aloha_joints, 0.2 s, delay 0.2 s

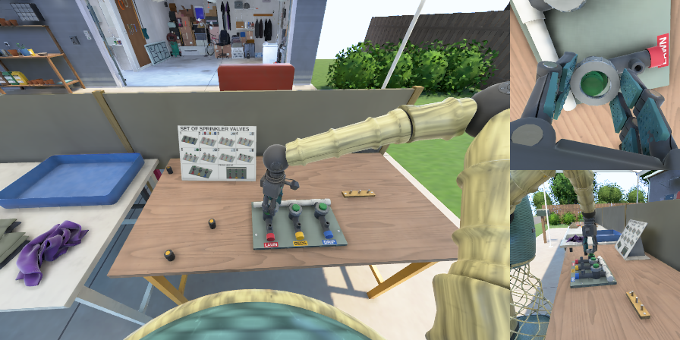R joints 116 37 60 127 -81 -67 -158, 559 -73 115, 0 -1 -100, -88 48 0, 51. Torso joints 609. Base. Head 0 41. Camera 134 -1 666, 76 -1 -65, -1 -100 0
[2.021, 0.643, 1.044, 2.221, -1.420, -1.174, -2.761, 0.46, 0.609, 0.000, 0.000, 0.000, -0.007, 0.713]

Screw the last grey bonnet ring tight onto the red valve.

[2.014, 0.638, 1.045, 2.215, -1.423, -1.164, -2.760, 0.40, 0.609, 0.000, 0.000, 0.001, -0.007, 0.713]
